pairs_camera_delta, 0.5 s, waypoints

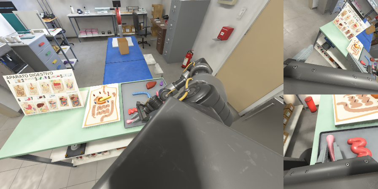R -60 180 674, -71 62 33, -33 -71 62, 18. L -526 332 73, -36 -10 93, 71 -67 20, 110. Base. Head -50 49. Camera 1488, 0 -66 -75

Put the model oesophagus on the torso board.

R: position x=-1 y=-16 z=-17 rotation rx=+0.1 ry=+0.1 rz=+0.0 grip=-18 | L: position x=+0 y=+1 z=+0 | base forward=+0 left=+0 turn_left=+0.0
